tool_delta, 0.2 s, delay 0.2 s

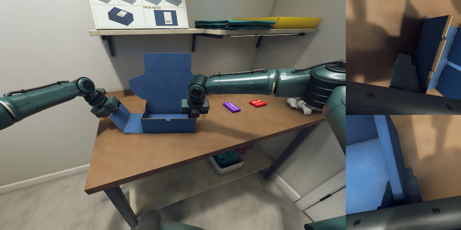R 90 369 472, 0 94 33, 100 -1 1, 9. L -245 374 469, 42 89 18, 91 -42 0, 0. Base. Head -9 36. Camera 393, 0 59 81, 100 0 0

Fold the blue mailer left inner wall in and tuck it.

R499500504500501500498 L502518495500500500502 B500500500
